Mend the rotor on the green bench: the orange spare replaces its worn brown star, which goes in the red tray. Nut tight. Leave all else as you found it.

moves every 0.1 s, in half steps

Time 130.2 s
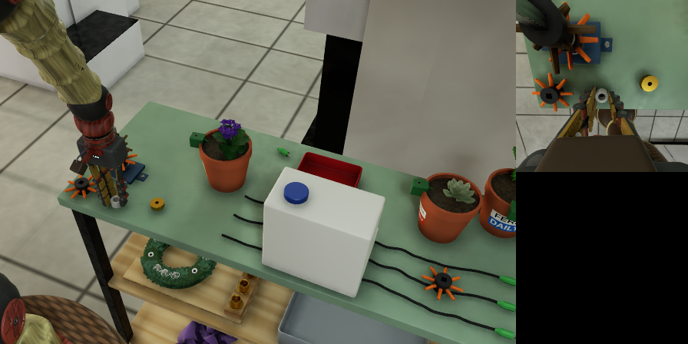C545 R418722452500600500594500467025e416567392

hold
hold
hold
hold
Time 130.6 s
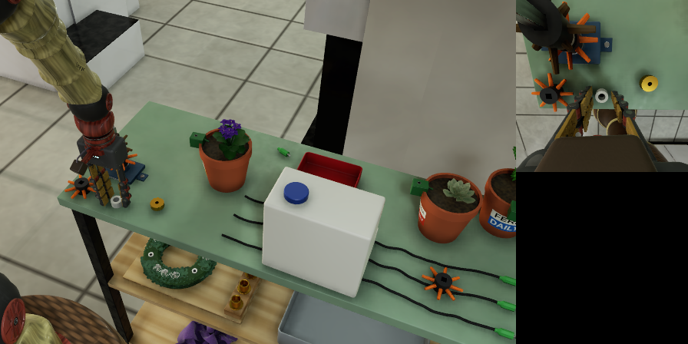C545 R418722452500600500594500467043e416567392

hold
hold
R499482498
R499458498
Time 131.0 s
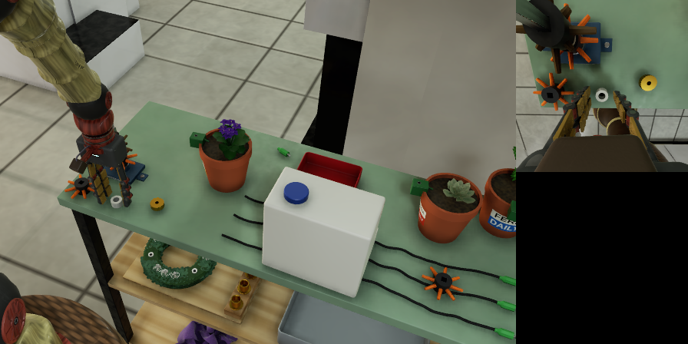C545 R418720452500600500594500467048e416567392

R501430497
R501408496
R501394497
R502390499
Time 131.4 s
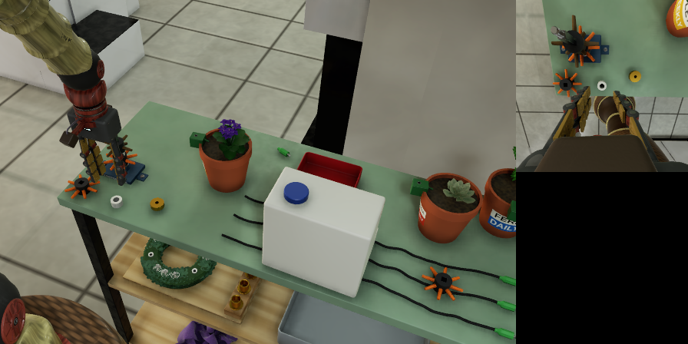C545 R418700452500600501594500467048e415556381

R500392506
R501394519
R499412545
R498442575
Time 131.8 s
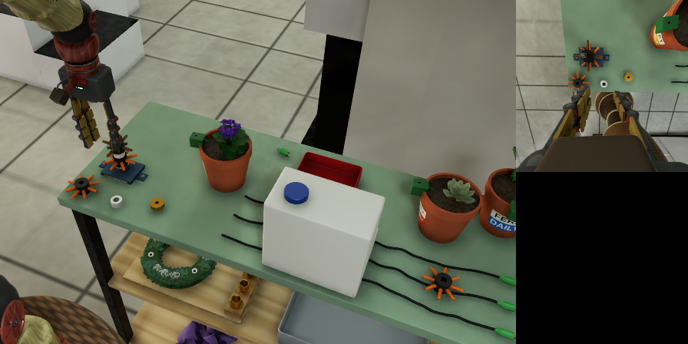C545 R418680458500600501594500467048e415549373

R498474599
R500496604
R499522579
R500548540
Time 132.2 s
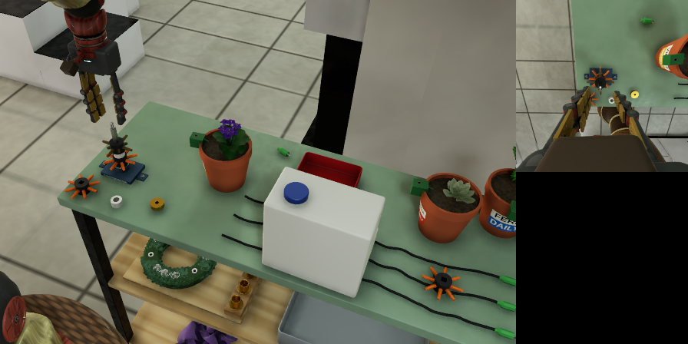C545 R417682479500600499594500467048e414557388

R500566511
R502572499
R501564496
R501548496
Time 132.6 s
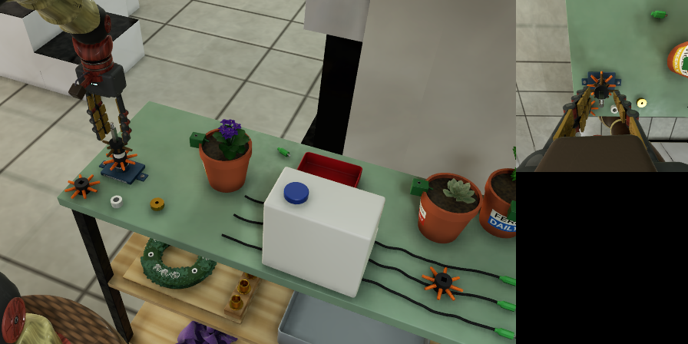C545 R417697479500600500594500467048e415564395

R501528497
R501512496
hold
R501496497
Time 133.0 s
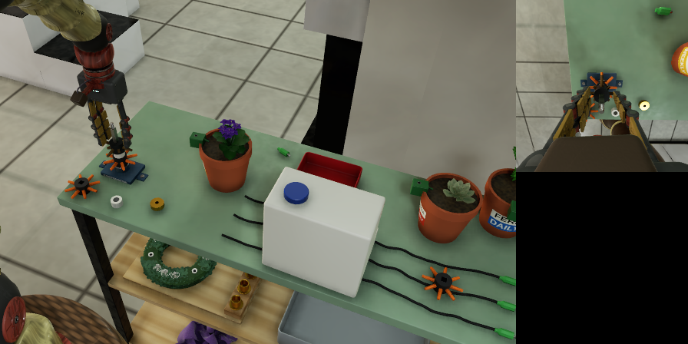C545 R417700479500600500594500467048e415566397

hold
hold
hold
R501496496500500500480
hold
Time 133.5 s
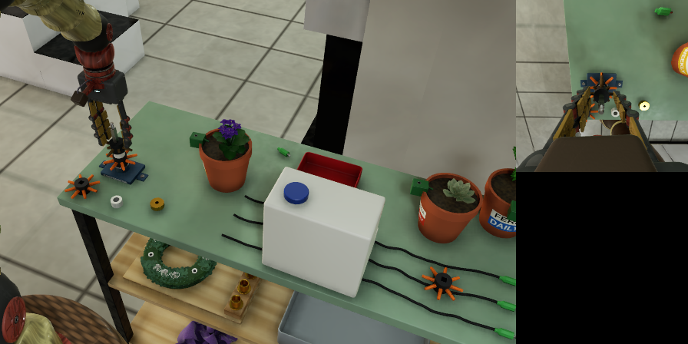C545 R417700479500600500594500467048e415566397

hold
hold
hold
hold
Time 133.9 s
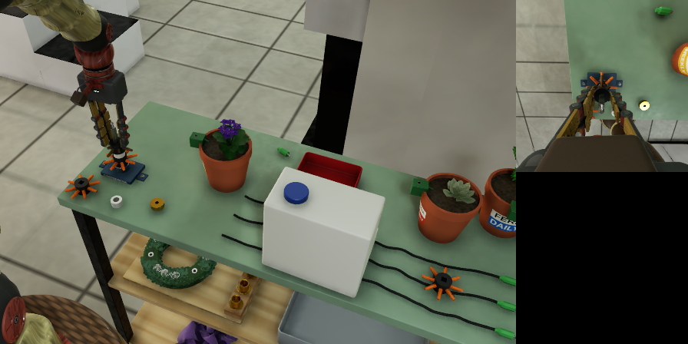C545 R417700479500600500594500467033e415566397

R501496497
hold
R501492497500500500495
R501472497
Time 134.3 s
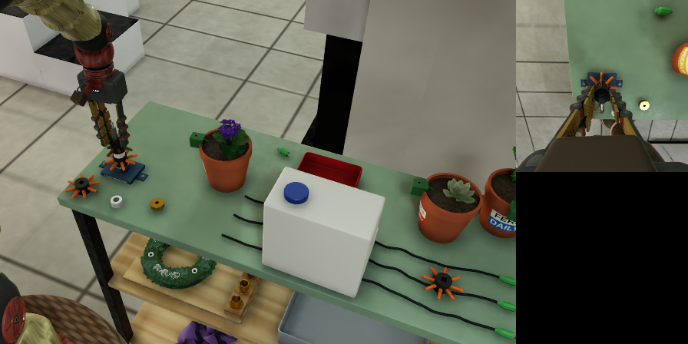C545 R417699479500600500594500467032e415566397

R501448497
R501428497
R501418497
R501410497
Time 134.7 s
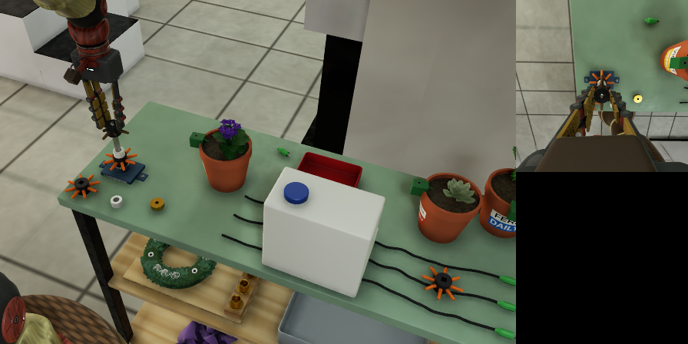C545 R417684479500600500594500467032e414560391

R506408498503500501500
R526416495511502500500
R549428493520504497500
R562448490528506496500
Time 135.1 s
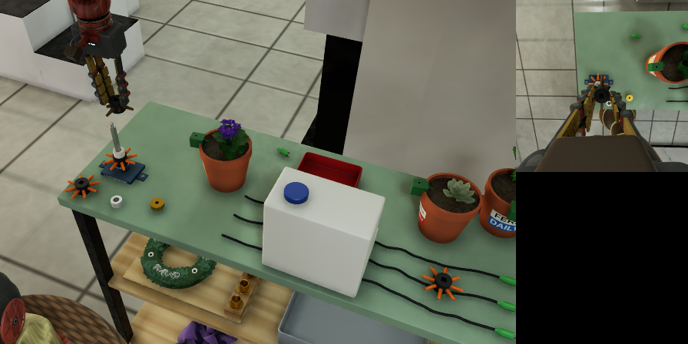C545 R424667479501599511594503465032e416551380

R571464489532506495500
R573472490536506493500
R576474492535508491500
R579474490534508488500
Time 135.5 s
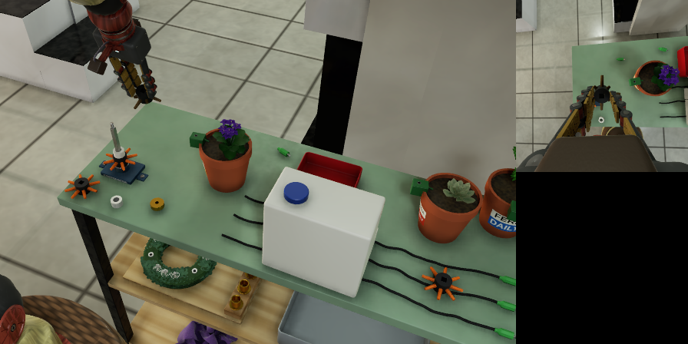C545 R441662478506593537592509462032e419546365

R584476491533508486500
R588476489533510486500
R591478488533510486500
R597484486531510485500
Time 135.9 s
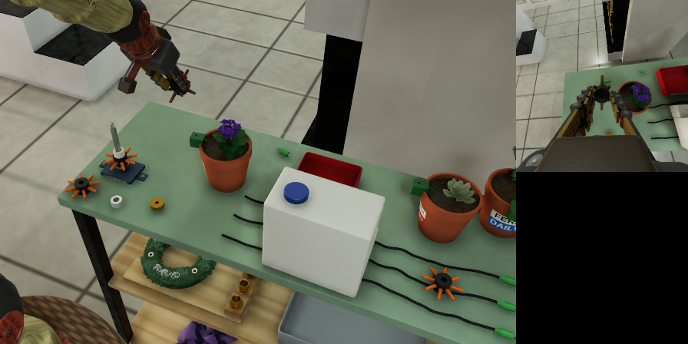C545 R460657476518580558590510458032e421544354

R601488486527512482500
R605492485520512484500
R607498484509512488500
R613498482501512491500
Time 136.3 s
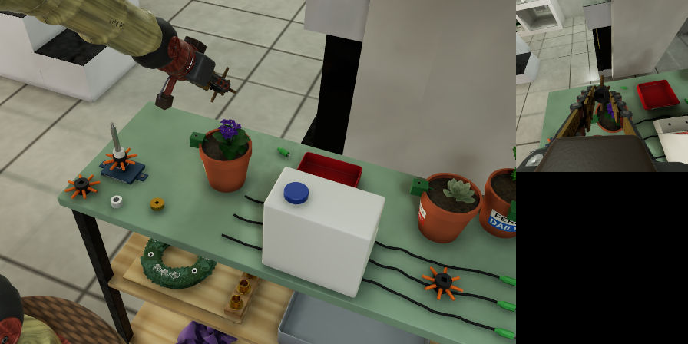C545 R482657474530570564587507451032e425545354

R617500481500512494500
R614506480497512497500
R610516479493512498500
R605532479485512505500
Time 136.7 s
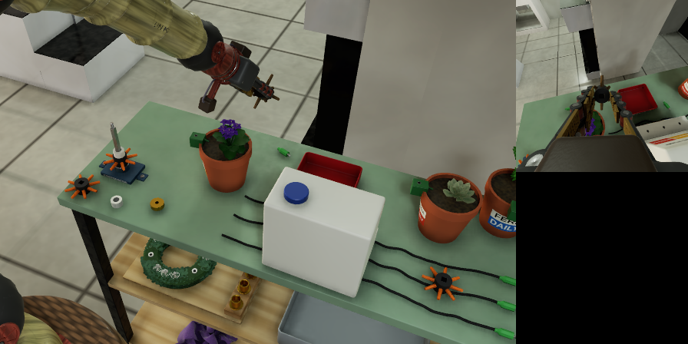C545 R505660472537572558583503444032e433547359

R597546480475510513500
R587554483471510519500
R577556485471510519500
R569556485471508521500
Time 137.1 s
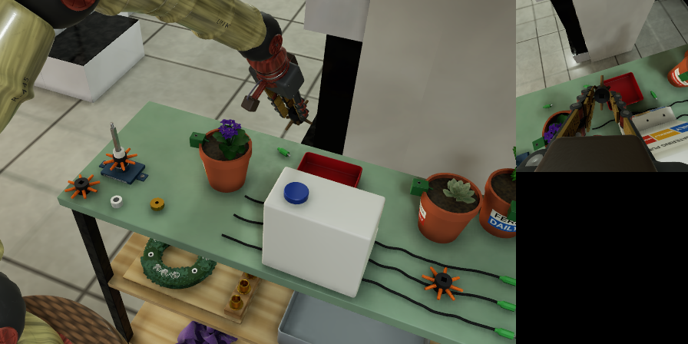C545 R524672469529588538578501438032e447555371

R561552486473508520500
R557550486474508522500
R553550487474508522500
R550550490474506522500
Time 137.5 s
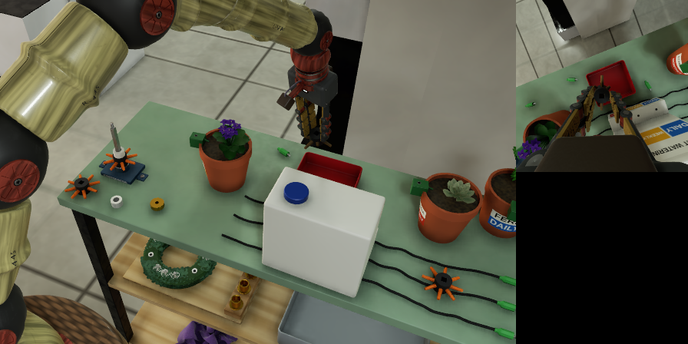C545 R536684467514598517574501433032e463567383

R548548491476506522500
R542540491480506520500
R533530492485504516500
R521518492490502508500
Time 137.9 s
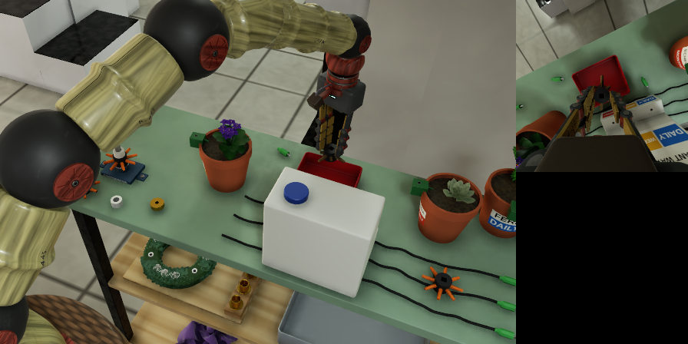C545 R546693466500600502572501430032e476585393

R509508495495502504500
R501500497
hold
hold
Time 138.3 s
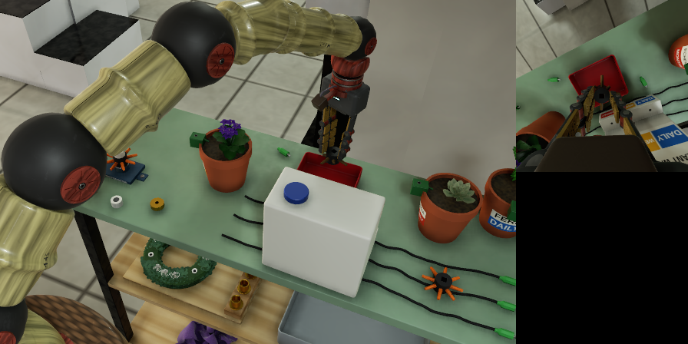C545 R547694466499600500571501430032e478588394

hold
hold
R494498500
hold
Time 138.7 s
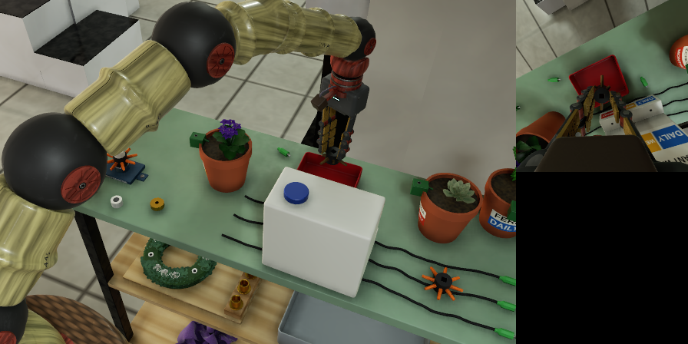C545 R546694466499600500571501430032e478588394

R496496499
hold
hold
R494518502
R493544505
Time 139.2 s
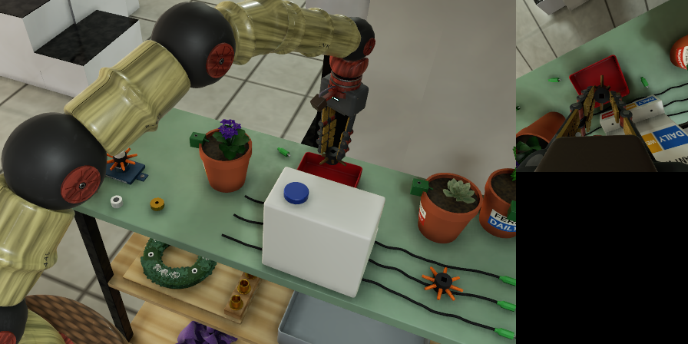C545 R546695466499600500571501430032e478589394

R491568505
R495576504
R496570501
R497554497
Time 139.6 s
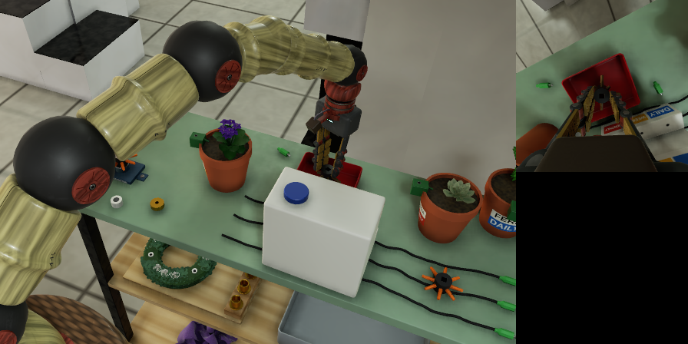C545 R545712468499600500571501430032e481598398

R497532497
R497520497
R497508499
R497504499
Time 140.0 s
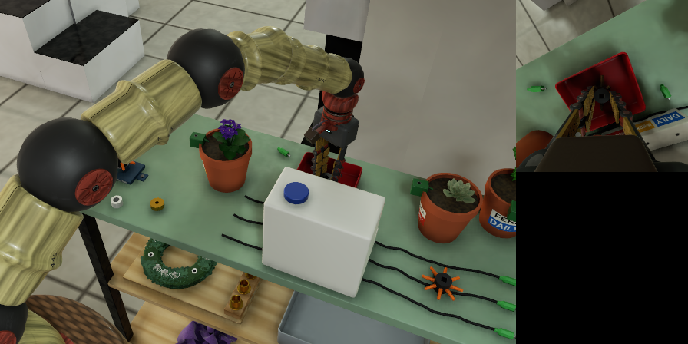C545 R545717468500600500571500430032e481600399

hold
hold
R499498498
hold
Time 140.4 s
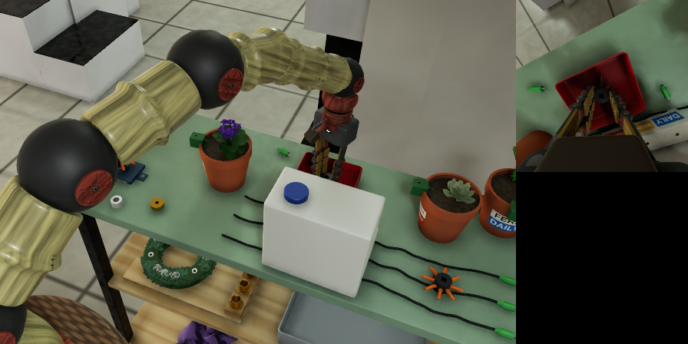C545 R545717468500600500571500430032e481601399

hold
hold
R497496497
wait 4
R497496499500500500520
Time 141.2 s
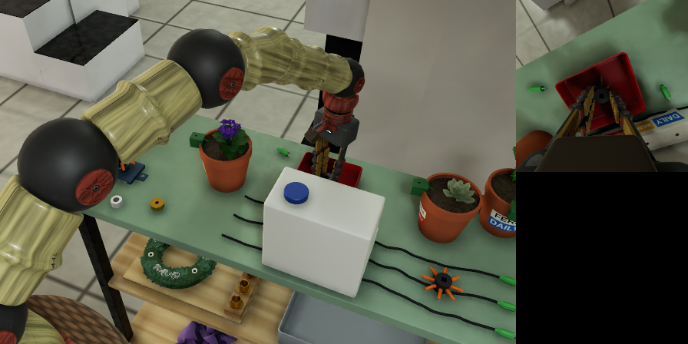C545 R545717468499600500571501430032e481600398

hold
hold
hold
hold
hold
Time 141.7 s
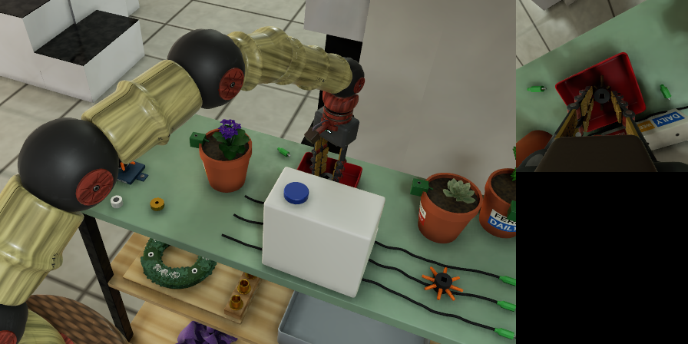C545 R545717468499600500571501430042e481600399

hold
hold
R497484499
R497466499
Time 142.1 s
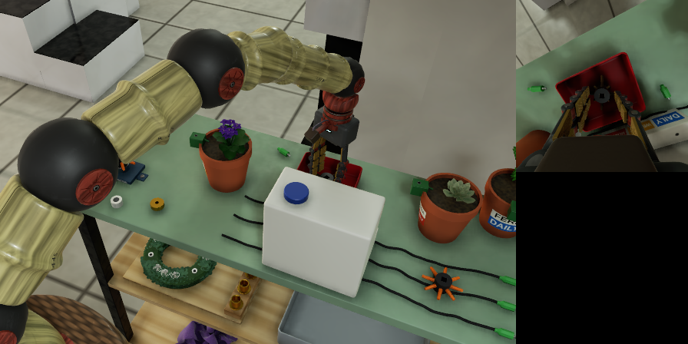C545 R545716468499600500571501430052e481600398

R499444496504500494500
R503426490510500488500
R506416487518500481500
R510420486523500477500
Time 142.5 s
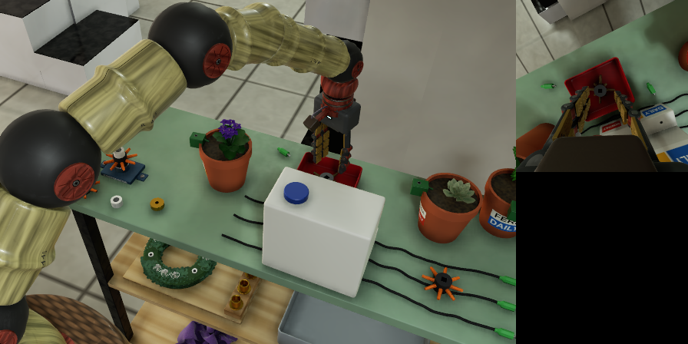C545 R546702466508599509571500430052e476586392

R510426486523500475500
R512424485523500475500
R513422484525500474500
R517418481524500472500
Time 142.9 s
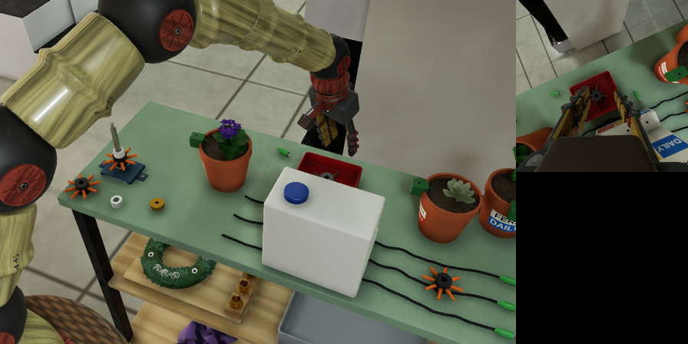C545 R549686463527592527571500430052e467569380

R518416474522500473500
R521416471522500473500
R529420462521502471500
R538428448518502468500
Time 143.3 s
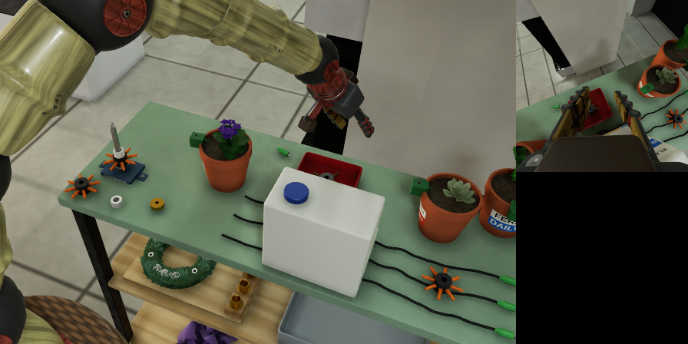C545 R555668457545579542570497429052e458558367

R548444434511502472500
R555464423503504480500
R560482414497504486500
R563494409492504490500
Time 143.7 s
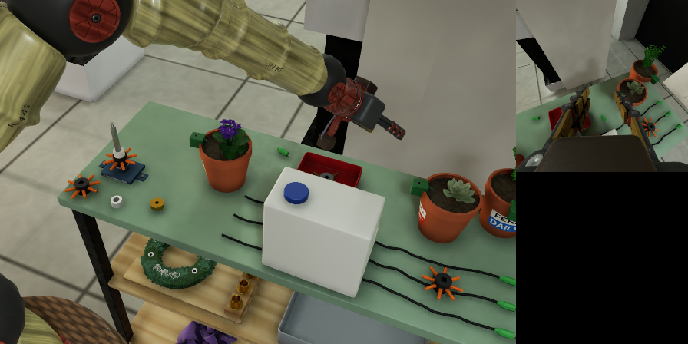C545 R566660442559568544568489427052e457555359

R564496407491506493500
R564496407491506493500
R563500405490506495500
R561506405487504498500
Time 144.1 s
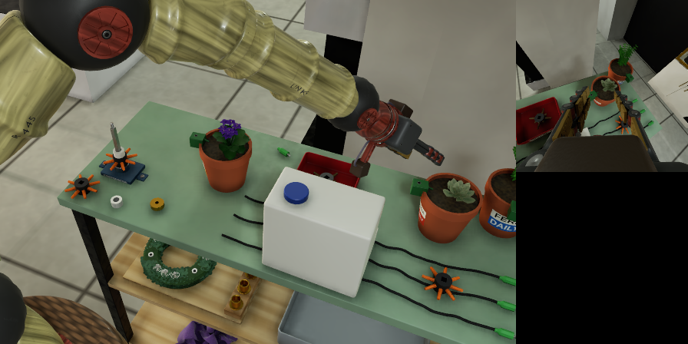C545 R581661423564568537564480426052e461556354

R555524412484504508500
R549546423482504519500
R539564437481504528500
R528574454481502530500
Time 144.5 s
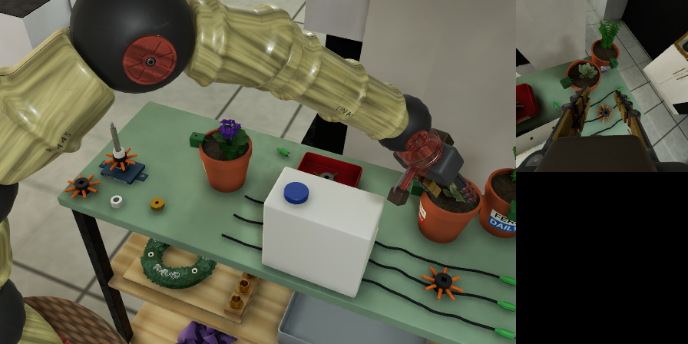C545 R592670407555580525565479427052e473561352

R517576464482502532500
R511574471484502531500
R510572475486500531500
R507572478486500533500
